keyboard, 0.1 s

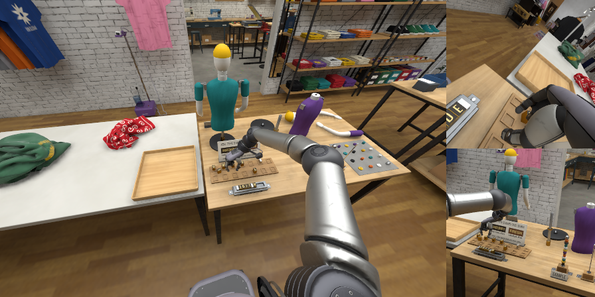R 45 582 426, 3 98 -20, -99 0 -12, 18, tips 13 18 105, 13 61 106, 5 37 62, -8 34 55. Camera 661, 0 72 70, 100 0 0

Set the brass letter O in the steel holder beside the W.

> a9 w5 k1 e8 x1
